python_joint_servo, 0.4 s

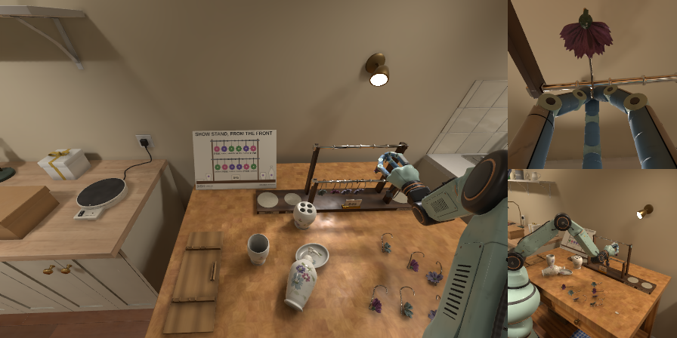R joints 40 43 98 -42 -70 -29, 649 -341 269, 99 -1 11, -6 82 57, 0, tips 0 -8 147, 8 4 146, -6 3 147. Torso joints 318. Base. Camera 55 207 684, 79 -3 -61, -4 -100 0
arm.servo_j([0.695, 0.746, 1.709, -0.728, -1.223, -0.513])
arm.gripper.move(0.000)
arm.move_thumb(0.000, -0.008, 0.147)
arm.move_index(0.008, 0.004, 0.146)
arm.move_middle(-0.006, 0.003, 0.147)
torso.move(0.318)
base.move(0.000, 0.000, 0.000)

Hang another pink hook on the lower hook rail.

arm.servo_j([0.669, 0.857, 1.642, -0.690, -1.245, -0.558])
arm.move_thumb(0.000, -0.005, 0.145)
arm.move_index(0.005, 0.002, 0.144)
arm.move_middle(-0.003, 0.002, 0.145)
